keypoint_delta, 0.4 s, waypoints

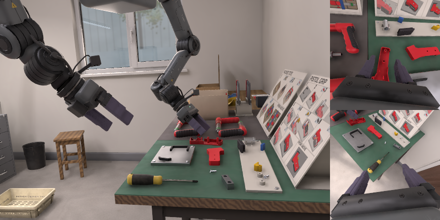R -132 143 695, 64 71 30, 65 -28 -71, 94. L 144 290 1138, 64 71 -31, -43 0 -90, 54. Base. Camera 350, -1 17 99, 100 6 0

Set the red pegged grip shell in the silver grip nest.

R500500500 L499539501499501500499501500 B500500500
